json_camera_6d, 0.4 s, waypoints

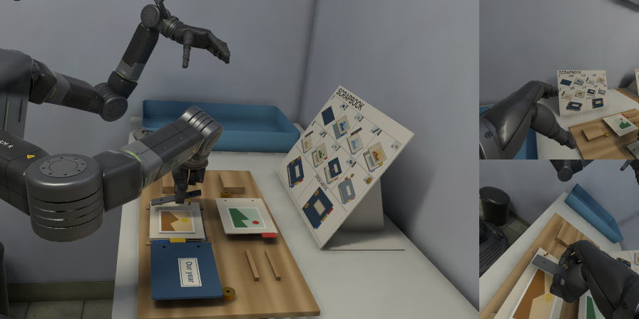R -133 85 1050, -13 92 36, -16 -38 91, 10, tips 18 29 107, 18 63 108, 6 45 64, -10 42 57, -22 42 52. L -95 -279 1341, 26 88 -39, -97 24 -10, 96, tips 15 12 123, 21 -106 124, 4 -106 125, -13 -107 122, -28 -104 102. Base. Camera 521, 10 -93 -36
{"right": {"position": [-0.133, 0.085, 1.050], "rotation": [-0.978, -0.059, -0.201, -0.164, -0.382, 0.909], "gripper": 0.010, "thumb": [0.018, 0.029, 0.107], "index": [0.018, 0.063, 0.108], "middle": [0.006, 0.045, 0.064], "ring": [-0.010, 0.042, 0.057], "little": [-0.022, 0.042, 0.052]}, "left": {"position": [-0.095, -0.279, 1.341], "rotation": [-0.003, -0.404, -0.915, -0.965, 0.241, -0.103], "gripper": 0.096, "thumb": [0.015, 0.012, 0.123], "index": [0.021, -0.106, 0.124], "middle": [0.004, -0.106, 0.125], "ring": [-0.013, -0.107, 0.122], "little": [-0.028, -0.104, 0.102]}, "base": [0.000, 0.000, 0.000]}

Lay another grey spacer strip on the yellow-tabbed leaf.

{"right": {"position": [-0.135, 0.085, 1.054], "rotation": [-0.973, -0.089, -0.212, -0.163, -0.383, 0.909], "gripper": 0.000, "thumb": [0.018, 0.033, 0.105], "index": [0.019, 0.058, 0.106], "middle": [0.006, 0.045, 0.064], "ring": [-0.010, 0.041, 0.058], "little": [-0.022, 0.042, 0.052]}, "left": {"position": [-0.095, -0.279, 1.340], "rotation": [-0.002, -0.403, -0.915, -0.965, 0.240, -0.103], "gripper": 0.096, "thumb": [0.015, 0.012, 0.123], "index": [0.021, -0.106, 0.124], "middle": [0.004, -0.106, 0.125], "ring": [-0.013, -0.107, 0.122], "little": [-0.028, -0.104, 0.102]}, "base": [0.000, 0.000, 0.000]}
